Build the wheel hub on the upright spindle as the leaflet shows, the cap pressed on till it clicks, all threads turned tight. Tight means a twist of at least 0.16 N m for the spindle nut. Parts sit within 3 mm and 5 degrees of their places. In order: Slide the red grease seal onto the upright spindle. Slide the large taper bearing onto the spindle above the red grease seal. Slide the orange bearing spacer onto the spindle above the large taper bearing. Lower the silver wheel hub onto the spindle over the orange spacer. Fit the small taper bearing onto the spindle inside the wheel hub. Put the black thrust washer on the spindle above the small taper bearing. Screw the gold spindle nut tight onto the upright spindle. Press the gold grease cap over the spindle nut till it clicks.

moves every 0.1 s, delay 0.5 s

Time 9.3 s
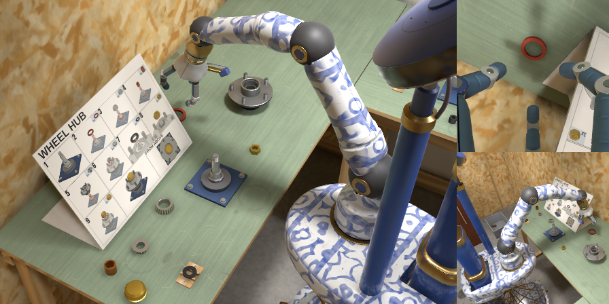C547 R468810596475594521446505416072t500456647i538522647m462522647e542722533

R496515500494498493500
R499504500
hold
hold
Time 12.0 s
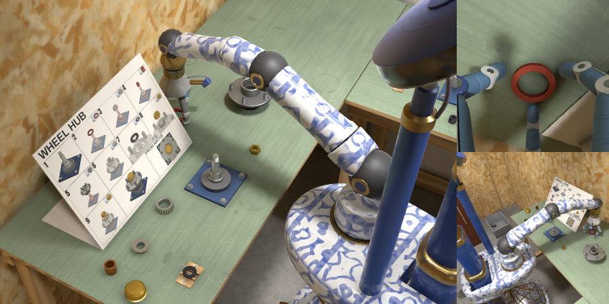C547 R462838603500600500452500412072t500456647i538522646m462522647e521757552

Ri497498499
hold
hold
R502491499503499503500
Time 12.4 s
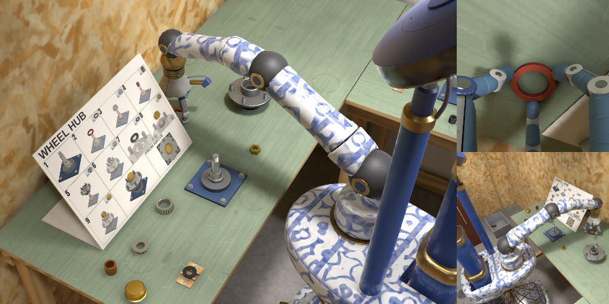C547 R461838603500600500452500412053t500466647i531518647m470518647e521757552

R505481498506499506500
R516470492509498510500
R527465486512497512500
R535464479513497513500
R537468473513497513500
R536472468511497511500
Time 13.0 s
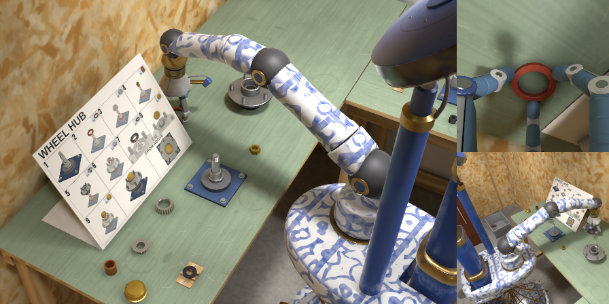C547 R462836603497600503453501412053t500467647i530517646m470518647e523754551

R535474464507497507500i496499499m503497499
R531476462501497500500
R527478460495497493500
R521481456489497488500
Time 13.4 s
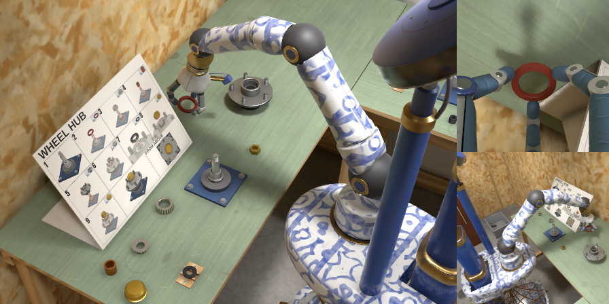C547 R473822597478596520455508411053t500467647i531517646m470518647e538728539

R516483452486496486500
R510486450486496484500
R506489448487496484500
R500495447490497487500
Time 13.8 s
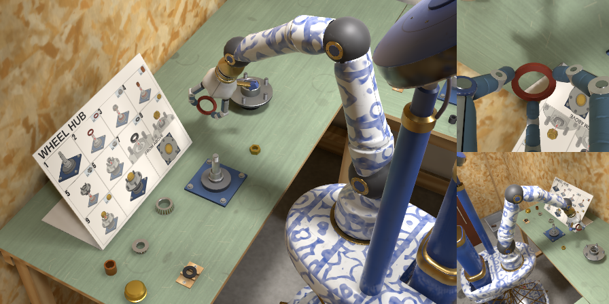C547 R485812584469591527458512410053t500467647i530518646m470517647e558712522

R496500448493497490500
R494508458495496493500
R493514471497496497500i498498499
R496511485
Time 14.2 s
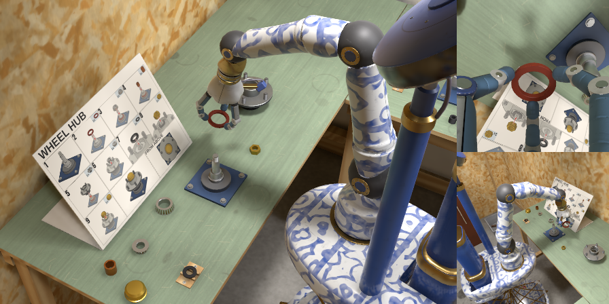C547 R494804561488599509465504406053t500467647i530518646m470517647e564709515

R499504494
hold
hold
hold
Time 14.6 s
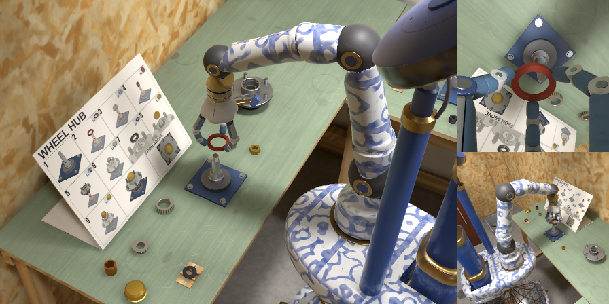C547 R493805541500600501470501404053t500467647i530518646m470517647e562709512

hold
R499506501
R498513502500500499500
R498522501
R499528501
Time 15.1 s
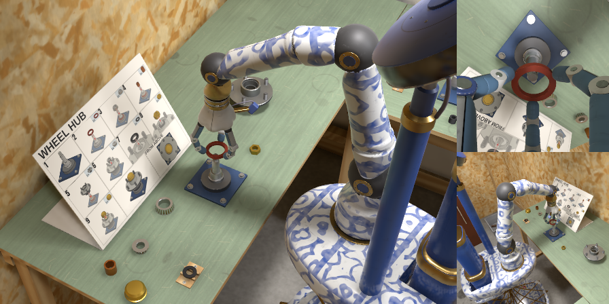C547 R492807539500600500471500404053t500467647i530518646m470517647e561709512

R500531500
R501530500
R500524500
R500517500
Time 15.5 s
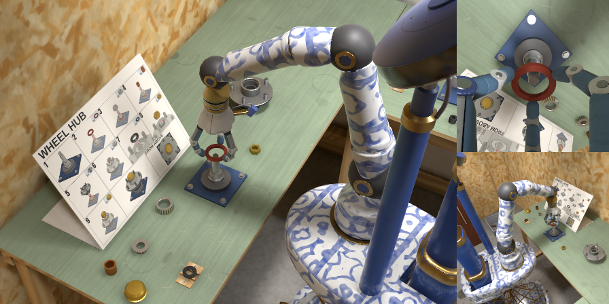C547 R491811539501600500471500404053t500467647i530518646m470517647e559710513

R500509500
hold
hold
hold
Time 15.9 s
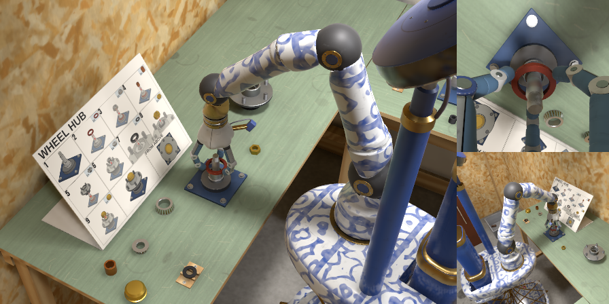C547 R491822539501600500472500404053t500467647i530518646m470517647e553712517

R500502499
R501506499
R501508500i498498500m505498498
R500508500
R500509500
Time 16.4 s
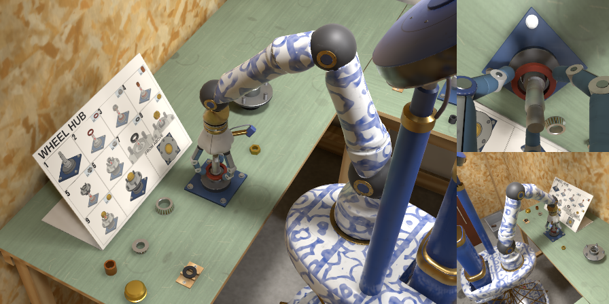C547 R491827539501600500471500404053t500467647i530518646m470517647e551713518

R500509500t500503499i496498499
Rm502498500
R500503500
Ri499500501m504497500
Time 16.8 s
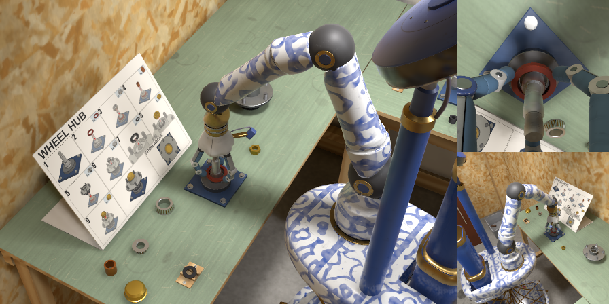C547 R492829539501600500472500404053t500467647i530518646m470517647e550714519

Ri499501501
Rm504498499
Rt500501500i499500500m501500499
R500501500t500499500i501500500m499500500
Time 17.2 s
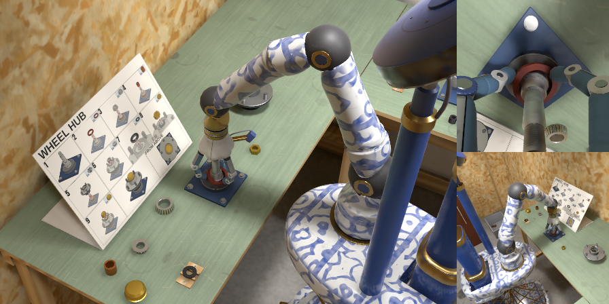C547 R492832539501600500472500404050t500468646i529515645m471517646e548714520

Rt500498500i501501500m499501500
Rt500498500i502501500m498501500
Rt500497500i503502501m498502500
R499501500t500496500i505503501m497502500
Ri505503501
Ri505503501
hold
Rt500499500i500501500
R500499500t500498500i499500501
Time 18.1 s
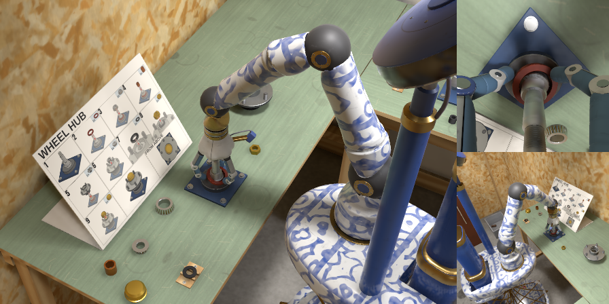C547 R492832539501600500472500404054t500465646i529516644m468518647e548715520

R500498499i499500501
R500497499t500505500i497499501m504497500
Rt500505500i496498500
Rt500505500i496498500m505497500
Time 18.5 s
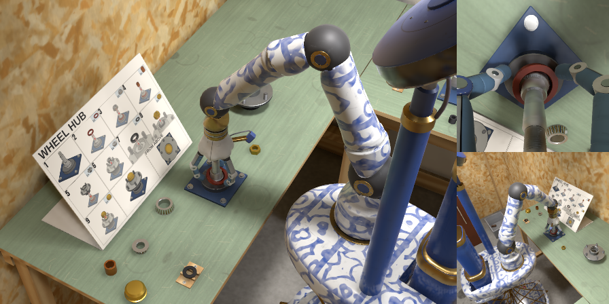C547 R492832539501600500472500404061t500462646i534519645m467519647e548715520

R500500500t500505500i496498500m505498500
Ri496498500
Rt500501500i499500500m502499499
Rt500502499i497498499m504497498
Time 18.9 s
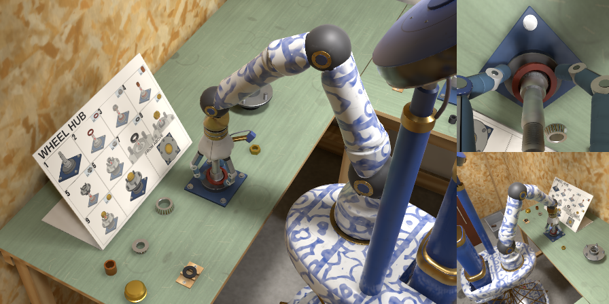C547 R492832539501600500472500404061t500462646i534519646m467519647e548714520

hold
hold
R500501500
R500502500
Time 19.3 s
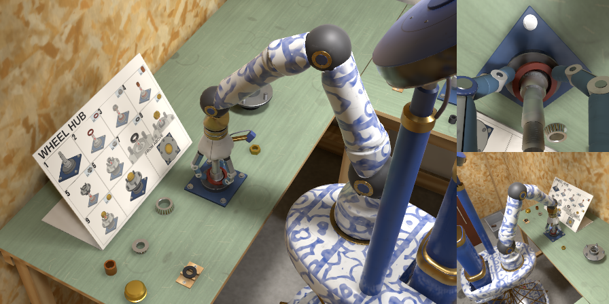C547 R492832539501600500472500404051t500467647i530517647m471517647e548714519

R500503500
hold
hold
Ri499500501m503498500
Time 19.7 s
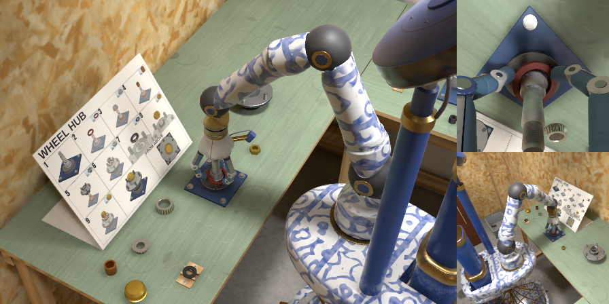C547 R492832538501600500472500404050t500467646i529516646m471516646e548714519

R500501500t500501500i499500500m501499500
Rt500499500i501500500m499500500
Rt500498500i501501500m499501500
Rt500498500i502501500m498501500
Rt500497500i503502500m498501500
Rt500496500i505503501m497502500
Rt500497500
hold
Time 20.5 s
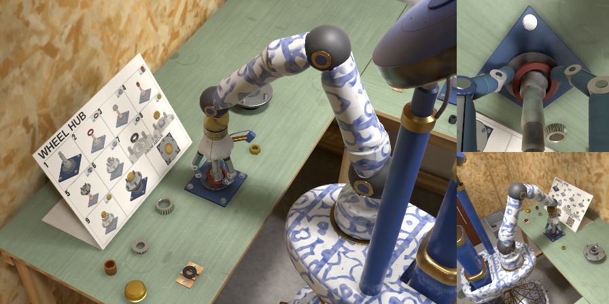C547 R491832538501600500472500404052t500466646i529516645m470517647e548714520

Rt500499500m499501500
Rm499501500
R499500501t500499500
R499500502
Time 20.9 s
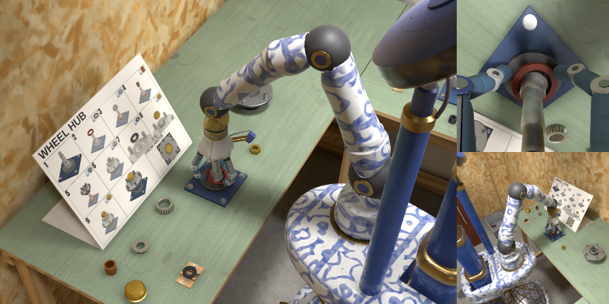C547 R491832538501600500472500404059t500462647i532518646m468518647e548715520

R499500502
R499500501
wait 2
R501500499
R502500498
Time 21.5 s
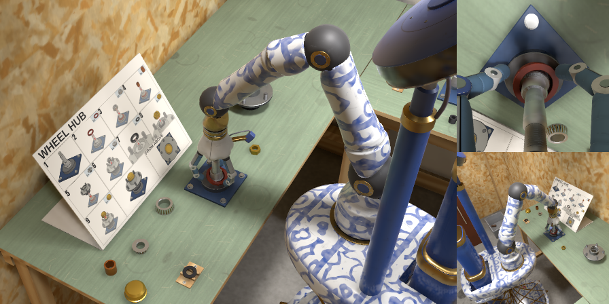C547 R491832539501600500472500404062t500461647i534519646m466520647e548715520

hold
hold
hold
hold
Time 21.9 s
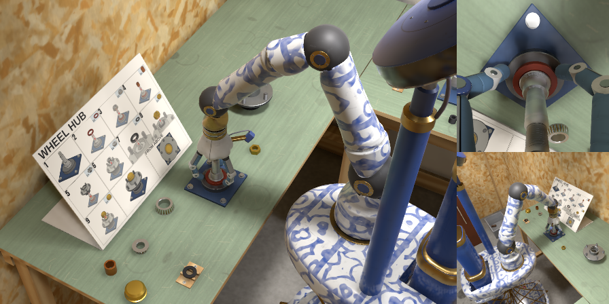C547 R491832539501600500472500404063t500461647i534519646m466520647e548715520

R500485500
R500469500
R500455500
R499449500m499500500
R495446497500499500500
R488449492500498501500
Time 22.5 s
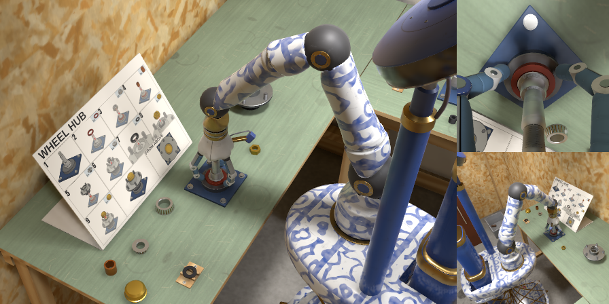C547 R491832539501600500472500404063t500461647i534519646m466520647e548715520

R477458484501497504500
R468470478502497507500
R462491474503497513500
R460512473503497517500
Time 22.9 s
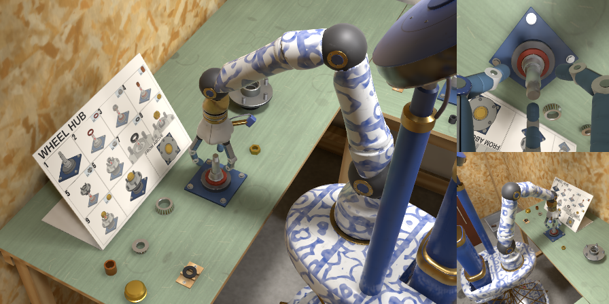C547 R491815539500600500471500404063t500461647i534519646m466520647e556710515

R464528476503497515500
R469538479501497511500
R473545483499496499500
R477548487498496488500
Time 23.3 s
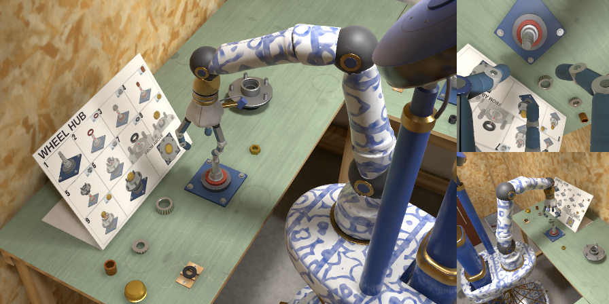C547 R482797533495600502475501403063t500461647i534519646m466520647e560709511

R482545491497497482500
R490536494497498483500
R496520497498498490500
R499507499
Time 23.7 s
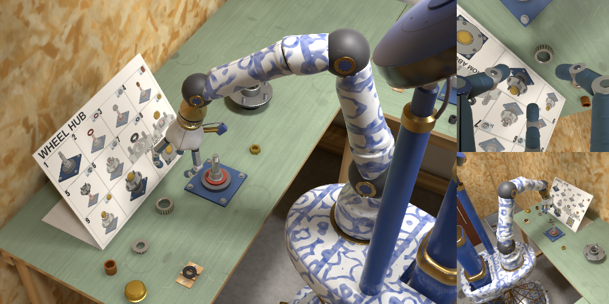C547 R466807522475597505479500402063t500461647i534519646m465520647e554711511

R501500500500500500500
hold
hold
R500504501500498500500
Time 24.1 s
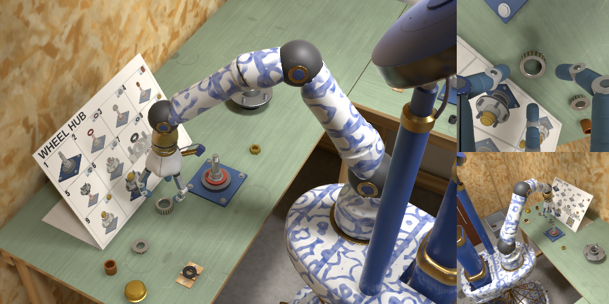C547 R459823518494600501484500401063t500461647i534519646m465520647e532723516

R499510502500495500500
R499519502500495500500
R499524502500496500500e490509500
R500521501
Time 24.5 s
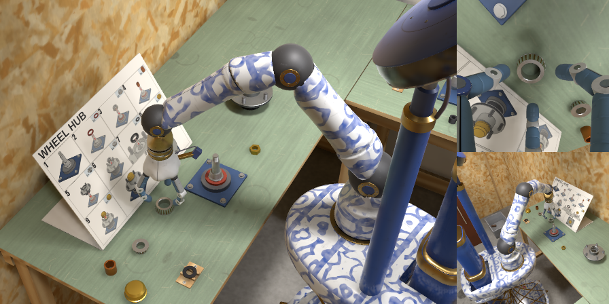C547 R459827518500600500485500401063t500461647i534519646m465520647e530725517

R500514500
hold
R500502500
hold
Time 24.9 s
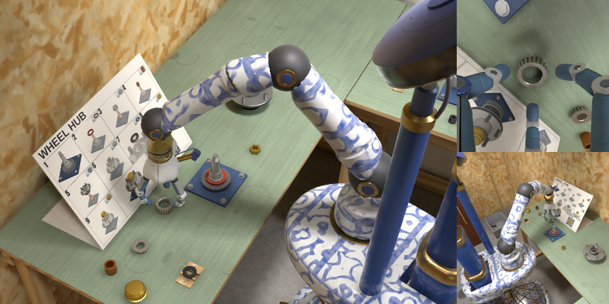C547 R458831518500600500490500401063t500461647i534519646m465520647e528726518

Rt500505500i496498500m505497500
Rt500511500i491495500m510495500
Rt500512500i490495500m511494500
Rt500501500i499500500m502499500
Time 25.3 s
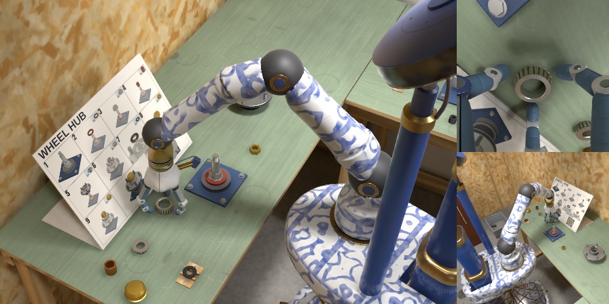C547 R458838518500600500492500400063t500461647i534519646m465520647e525729518

Rt500503499i496498499m505497498
Rt500507497i491495497m510494496
Rt500512496i486492495m515492494
hold
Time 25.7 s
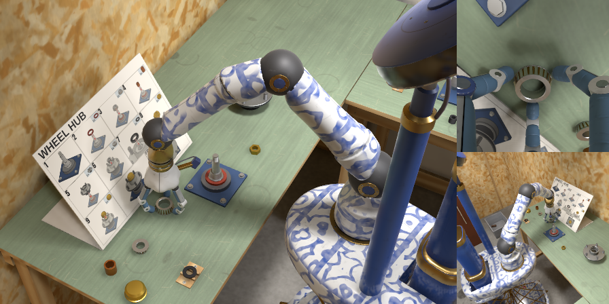C547 R458838518500600500492500400054t500466647i531517646m470517647e525729518

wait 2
R501490501501500504500
R504479502502499508500
R513465506503498513500
R520456510503498517500
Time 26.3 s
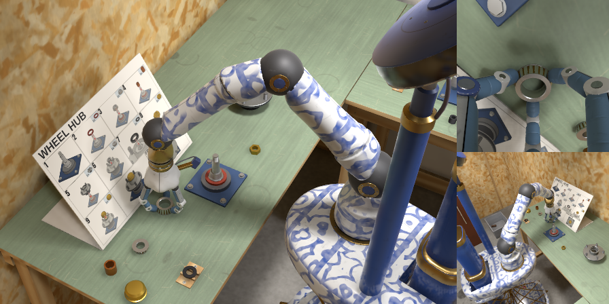C547 R458838518500600500492500400042t500472646i525515646m475514646e525729518

R526453514504498516500
R530455517504497511500
R532460520502497498500
R534464522499497486500
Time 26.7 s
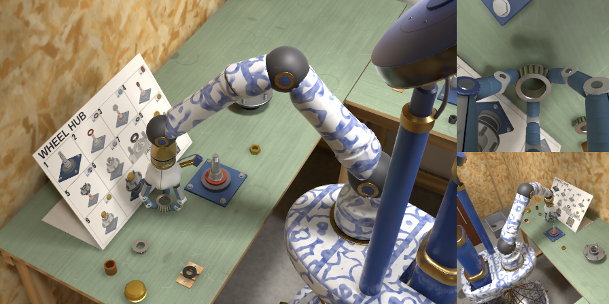C547 R459834519494600501492501400042t500472646i525515646m475515646e529725517

R537473525497497480500
R539484526496497481500
R533501521496498486500
R523514515497498492500
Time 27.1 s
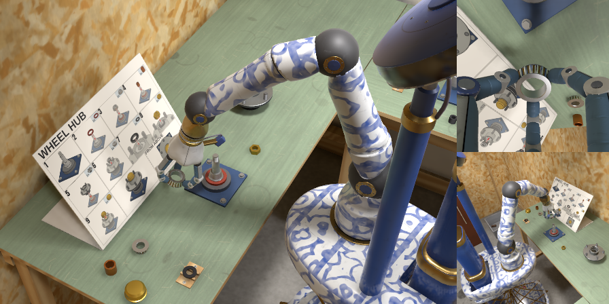C547 R469815524472596506495505400042t500472646i525515646m475515646e554711512

R512513508
hold
hold
hold
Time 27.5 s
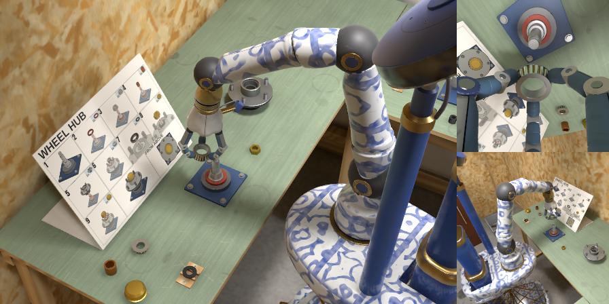C547 R485803535494600502500502400042t500472646i525514646m475515646e561709512

Rt500509497i487494495m512492495
hold
R500503501
R499509502
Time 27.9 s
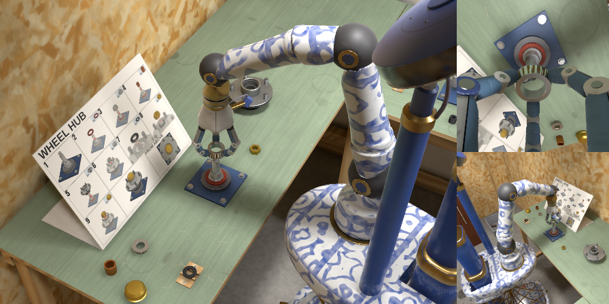C547 R491807538500600499502499400042t500472646i525514646m475515646e560709514

R499517501
R500524500
R500529500
R500531500501500500500
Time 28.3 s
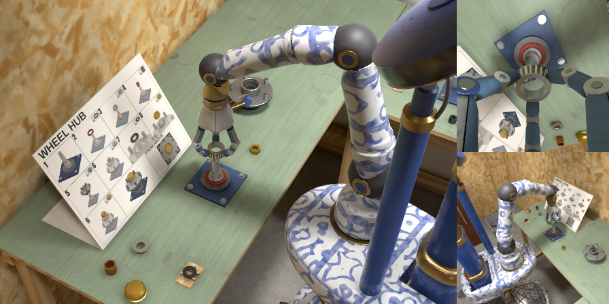C547 R491808538501600500502500400042t500472646i525515646m475514646e560709514

R500528500
R501522500
R501516501500500500500
R501512501
